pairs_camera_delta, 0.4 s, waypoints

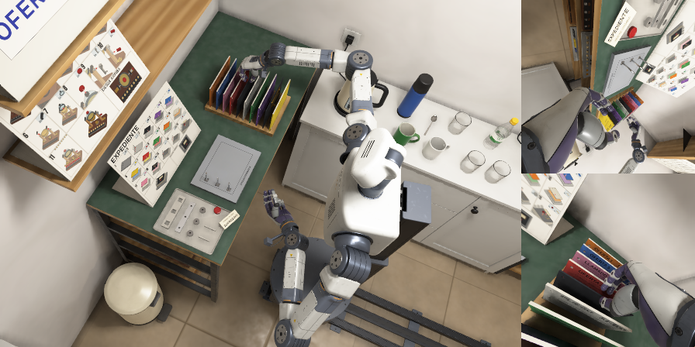R -54 -413 1919, -10 45 89, -92 -38 9, 10, tips 15 34 124, 23 59 126, 6 59 125, -10 40 66, -22 39 60. L 37 76 1699, -24 -97 6, 33 -13 -93, 38, tips 15 -20 124, 24 -73 126, 6 -73 125, -10 -40 66, -22 -40 60. Camera 1703, 10 -45 -89

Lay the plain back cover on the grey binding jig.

R: position x=-6 y=+14 z=+30 grip=-1 thumb thumb_x=+0 thumb_y=+0 thumb_z=+0 index index_x=+0 index_y=-1 index_z=+0 middle middle_x=+0 middle_y=+0 middle_z=+0 ring ring_x=+0 ring_y=+0 ring_z=+0 little little_x=+0 little_y=+0 little_z=+0 | L: position x=+0 y=+0 z=+0 grip=+1 thumb thumb_x=+0 thumb_y=-1 thumb_z=+0 index index_x=+0 index_y=+0 index_z=+0 middle middle_x=+1 middle_y=+0 middle_z=+0 ring ring_x=+0 ring_y=+0 ring_z=+0 little little_x=+0 little_y=+0 little_z=+0
